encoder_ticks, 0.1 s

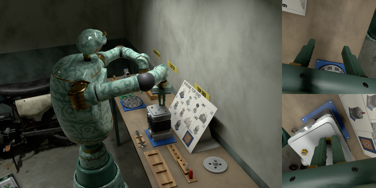R joints 107 0 -106 79 -103 91 -40, 459 56 211, 0 0 -100, 100 -1 0, 12. L joints 84 71 -81 131 -121 95 136, 370 251 207, 7 -20 -98, -97 -26 -1, 56. Torso joints 352. Base. Camera 380 -1330 976, -3 89 -45, 100 0 -6
3262,2045,840,2952,875,3083,1598,12,3003,2853,1128,3540,674,3126,3600,56,352,0,0,2048

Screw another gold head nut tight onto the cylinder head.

3250,2050,855,2954,853,3097,1930,7,3004,2852,1128,3540,674,3126,3600,56,352,0,0,2048
